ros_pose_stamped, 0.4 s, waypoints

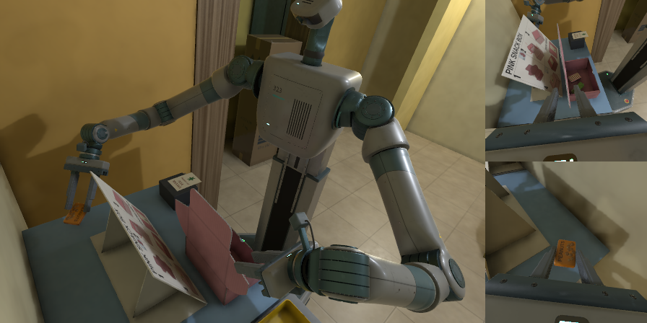R 676 -415 881, 55 39 -74, 57 -82 0, 51. L 559 198 1063, -14 -69 -71, -98 20 0, 40. Base. Camera 920 383 1595, -69 -47 -55, -63 77 13
right_pose: {position: {x: 0.6757, y: -0.4151, z: 0.8814}, orientation: {x: -0.891, y: -0.279, z: -0.341, w: 0.109}}
right_gripper: {position: 0.0506}
left_pose: {position: {x: 0.5589, y: 0.1978, z: 1.0630}, orientation: {x: 0.584, y: -0.715, z: 0.242, w: 0.297}}
left_gripper: {position: 0.0399}
base: {forward: 0.0000, left: 0.0000, turn_left: 0.000}

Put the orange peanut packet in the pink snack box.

right_pose: {position: {x: 0.6755, y: -0.4152, z: 0.8816}, orientation: {x: -0.891, y: -0.279, z: -0.342, w: 0.109}}
right_gripper: {position: 0.0406}
left_pose: {position: {x: 0.5726, y: 0.2019, z: 1.0623}, orientation: {x: 0.594, y: -0.707, z: 0.247, w: 0.293}}
base: {forward: -0.0158, left: 0.0087, turn_left: -0.023}
